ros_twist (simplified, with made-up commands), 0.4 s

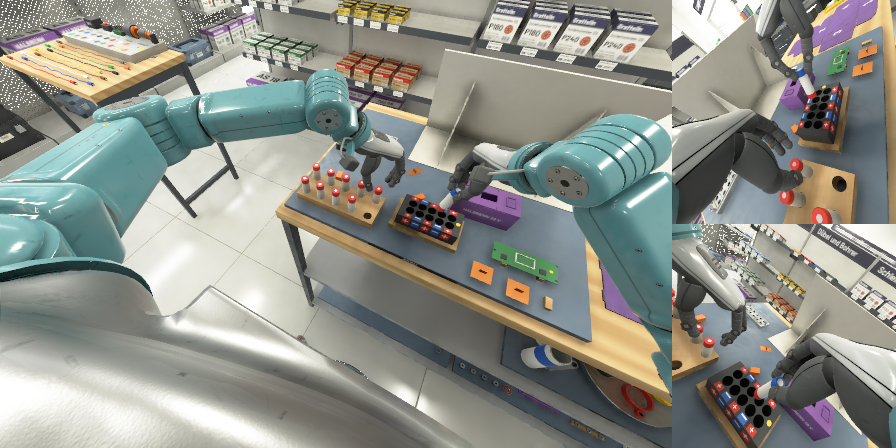R 522 -27 140, 4 19 -98, 95 28 9, 10, tips 16 34 124, 25 58 126, 6 58 125. L 515 124 97, 0 -5 -100, -76 64 -3, 34, tips 14 -22 124, 24 -71 125, 7 -71 126. Base. Camera 137 33 478, 50 27 -82, 47 -88 0

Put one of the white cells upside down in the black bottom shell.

right_twist: {linear: {x: 0.015, y: 0.003, z: -0.033}, angular: {x: -0.39, y: 0.08, z: -0.09}}
right_gripper: {position: 0.000}
right_thumb: {thumb_x: 0.000, thumb_y: 0.000, thumb_z: 0.000}
right_index: {index_x: 0.000, index_y: 0.000, index_z: 0.000}
right_middle: {middle_x: 0.000, middle_y: 0.000, middle_z: 0.000}
left_twist: {linear: {x: 0.002, y: 0.002, z: -0.040}, angular: {x: 0.09, y: 0.00, z: 0.01}}
left_gripper: {position: 0.034}
left_thumb: {thumb_x: 0.000, thumb_y: 0.000, thumb_z: 0.000}
left_index: {index_x: 0.000, index_y: 0.000, index_z: 0.000}
left_middle: {middle_x: 0.000, middle_y: 0.000, middle_z: 0.000}
cmd_vel: {linear: {x: 0.000, y: 0.000}, angular: {z: 0.000}}
